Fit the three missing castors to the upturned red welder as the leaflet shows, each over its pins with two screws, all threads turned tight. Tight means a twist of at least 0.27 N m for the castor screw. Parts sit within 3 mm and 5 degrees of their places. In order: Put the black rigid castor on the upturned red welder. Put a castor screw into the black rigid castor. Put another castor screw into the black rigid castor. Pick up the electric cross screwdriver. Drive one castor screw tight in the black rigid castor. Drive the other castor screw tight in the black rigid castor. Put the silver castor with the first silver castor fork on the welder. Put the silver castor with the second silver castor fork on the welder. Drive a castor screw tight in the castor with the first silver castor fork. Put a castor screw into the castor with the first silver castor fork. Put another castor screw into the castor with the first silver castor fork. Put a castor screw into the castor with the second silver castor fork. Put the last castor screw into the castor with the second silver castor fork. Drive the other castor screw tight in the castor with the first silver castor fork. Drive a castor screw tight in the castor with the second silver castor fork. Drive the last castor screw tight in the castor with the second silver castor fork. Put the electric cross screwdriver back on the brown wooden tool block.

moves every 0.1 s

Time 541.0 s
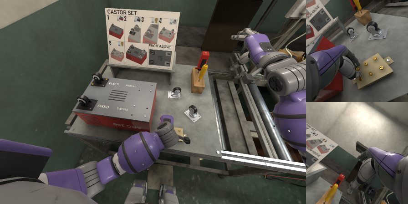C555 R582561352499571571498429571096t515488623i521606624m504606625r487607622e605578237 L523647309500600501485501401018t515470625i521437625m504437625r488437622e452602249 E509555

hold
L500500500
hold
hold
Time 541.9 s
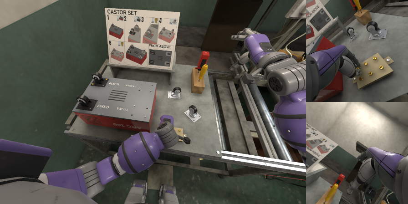C555 R582562352499571571498429571096t515488623i521606624m504606625r487607622e605578237 L522646309500600500485501401008t515464625i521441625m504442626r488441622e451602248 E509555

Lt500495500i500505500m500506500r500505500
Li500505500m500506500r500505500
L500501500t500496498i500501499m500501499r500505500
Lt500494498i500502499
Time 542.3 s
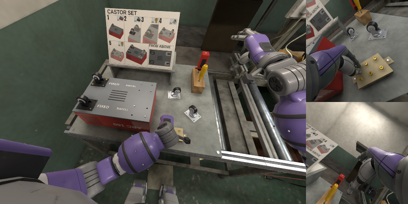C555 R582562352499571571498429571096t515488623i521606624m504606625r487607622e605578237 L522646309500600501485501401003t515463625i521444626m504446626r488447622e451602248 E509555

Li500501499
Lm501502499
hold
L500501500
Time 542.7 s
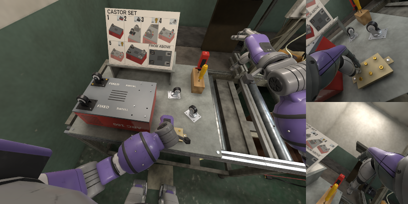C555 R582562352499571571498429571096t515488623i521606624m504606625r487607622e605578237 L522646309500600501485501401003t515461625i521443625m504444626r488449622e451602248 E509555

hold
hold
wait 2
L500492500
L499482500
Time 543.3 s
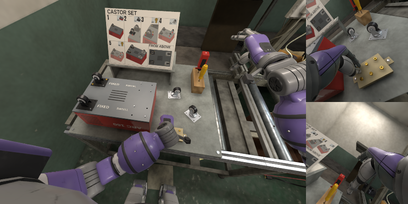C555 R582562352499571571498429571096t515488623i521606624m504606625r487607622e605578237 L522644308500600500485500401003t515461625i521443625m504444626r488449622e451602248 E509555

L497472502500504500500
L493466503499508500500
L488462504500513500500
L486463505500516500500e476493521
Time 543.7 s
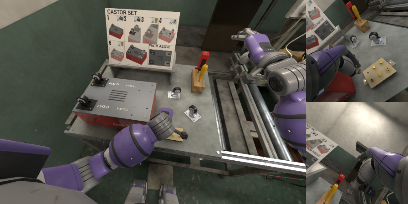C555 R582562352499571571498429571096t515488623i521606624m504606625r487607622e605578237 L519629310500600501471501404003t515461625i521443625m504444626r488449622e447601252 E509555

L484463506500518500500
L484463506499519500500
L483463506499519500500
L483464506500518500500
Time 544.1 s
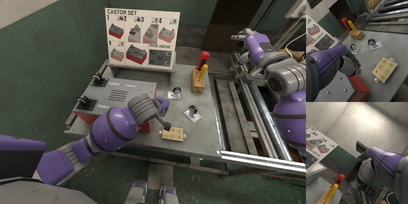C555 R582562352499571571498429571096t515488623i521606624m504606625r487607622e605578237 L511613312500600500445501416003t515461625i521443625m504444626r488449622e436597262 E509555

L482465507500518500500
L480470507499518500500
L477474508499518500500
L474477509499518500500
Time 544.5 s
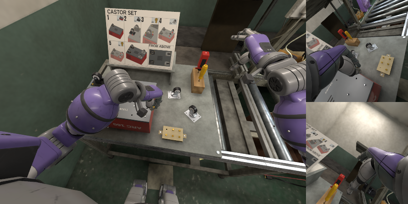C555 R582562352499571571498429571096t515488623i521606624m504606625r487607622e605578237 L502600315500600500424500435003t515461625i521443625m504444626r488449622e426589271 E509555

L471482510499518500500
L469487511499518500500
L465491512500518500500
L463494512500518500500
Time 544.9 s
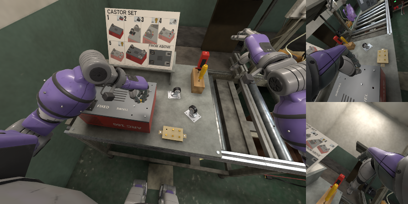C555 R582562352499571571498429571096t515488623i521606624m504606625r487607622e605578237 L488594320500600500409500458003t515461625i521443625m504444626r488449622e412579274 E509555

L462496512499518500500
L461497513499518500500
L462497513500518500500
L462497512500518500500
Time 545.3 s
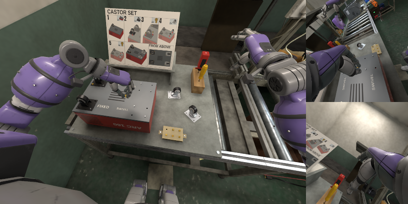C555 R582562352499571571498429571096t515488623i521606624m504606625r487607622e605578237 L471593326500600500401500485003t515461625i521443625m504444626r488449622e402570273 E509555

L461497512500518500500t501496499i500503499m500503498e492488503
L462497512500518500500e496490506
L461497513500519501500
L460497513500519501500
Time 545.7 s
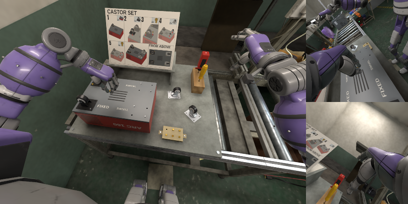C555 R582561351499571571498429571096t515488623i521606624m504606625r487607622e605578237 L453591331501600500401501513003t516462625i522443625m504445625r488449622e399565275 E509555

L461498512499518501500
L462498513500518501500e500484514
L462498513500518501500e498478515
L462500512500518501500e498476515
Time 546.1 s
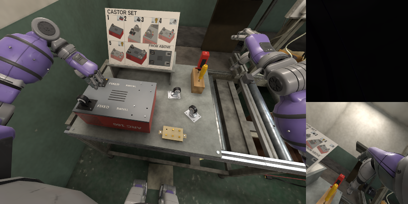C555 R582562352499571571498429571096t515488623i521606624m504606625r487607622e605578237 L436591337500600499408501539003t516462625i522443625m504445625r488449622e399558281 E509555

L471514509500514501500e499484511
L481528505500509501500e502495506
L489534501
L495532497
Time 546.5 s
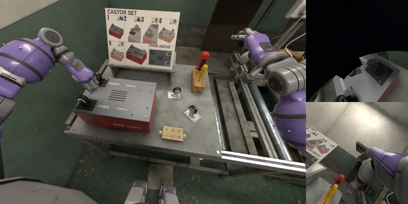C555 R582562352499571571498429571096t515488623i521606624m504606625r487607622e605578237 L429602339500600499413501550003t516462625i522443625m504445625r488449622e399555284 E509555

L498527494
L498519493
L498509496
L499502498500501500500
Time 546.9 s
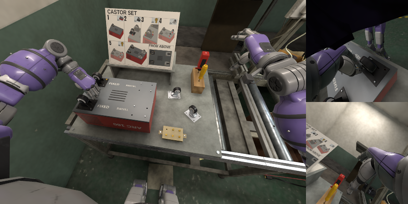C555 R582562352499571571498429571096t515488623i521606624m504606625r487607622e605578237 L428609337500600499413500550003t516462625i522443625m504445625r488449622e399558281 E509555

L500500500t499496498m500501500
hold
hold
hold
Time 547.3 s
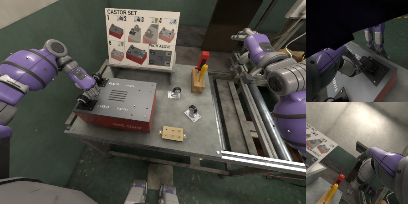C555 R582562352499571571498429571096t515488623i521606624m504606625r487607622e605578237 L428609337500600499414500550003t516461624i522443625m504444626r488449622e399558282 E509555

hold
L500500499t500495499i499503499m500503499
L501501498t500494499i499504499
L501501497
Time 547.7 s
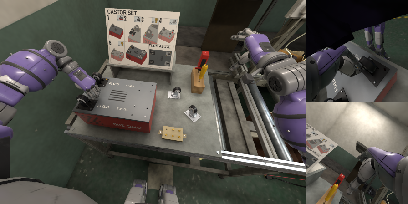C555 R582562352499571571498429571096t515488623i521606624m504606625r487607622e605578237 L428609336500600499414500550002t516461624i521444625m504444626r488449622e399558281 E509555

L502501496
L502502496
L502502497t499496499i500502499
L501502498
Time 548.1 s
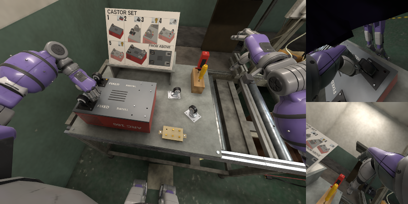C555 R582562352499571571498429571096t515488623i521606624m504606625r487607622e605578237 L429610335500600499414500550002t515461625i521444625m504444626r488449622e398558280 E509555

L500503499
Lt500496498
L500502500
L500502500
